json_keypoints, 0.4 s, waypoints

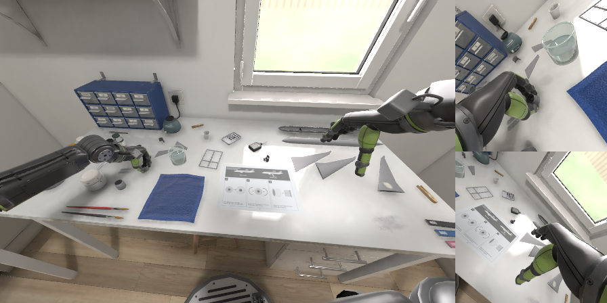R 328 -327 249, 0 0 -100, 100 0 0, 96, tips 15 -12 123, 21 106 124, 4 106 125, -13 107 122, -28 104 102. L 580 271 15, 0 1 -100, -97 26 0, 16, tips 15 -31 124, 24 -62 125, 4 -62 125, -10 -43 56, -22 -42 51. Base. Camera 103 -13 500, 73 -11 -68, -15 -99 0
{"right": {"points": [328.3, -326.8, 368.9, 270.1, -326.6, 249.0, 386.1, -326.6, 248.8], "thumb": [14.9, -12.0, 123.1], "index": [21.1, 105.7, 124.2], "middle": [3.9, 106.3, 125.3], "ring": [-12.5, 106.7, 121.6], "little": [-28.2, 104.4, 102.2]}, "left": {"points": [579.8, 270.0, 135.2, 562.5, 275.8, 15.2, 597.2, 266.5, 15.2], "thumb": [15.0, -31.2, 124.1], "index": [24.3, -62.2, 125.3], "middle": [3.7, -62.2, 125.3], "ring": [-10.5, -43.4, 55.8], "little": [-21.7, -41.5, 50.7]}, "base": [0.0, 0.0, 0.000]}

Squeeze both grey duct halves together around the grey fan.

{"right": {"points": [328.4, -326.8, 368.9, 270.2, -326.6, 249.0, 386.2, -326.6, 248.8]}, "left": {"points": [580.0, 269.8, 134.4, 561.5, 275.9, 14.5, 598.5, 266.0, 14.4], "thumb": [14.9, -28.8, 124.2], "index": [24.1, -64.5, 125.5], "middle": [4.5, -64.7, 125.4], "ring": [-9.7, -42.8, 56.5], "little": [-21.5, -41.5, 50.9]}, "base": [0.0, -0.3, 0.000]}
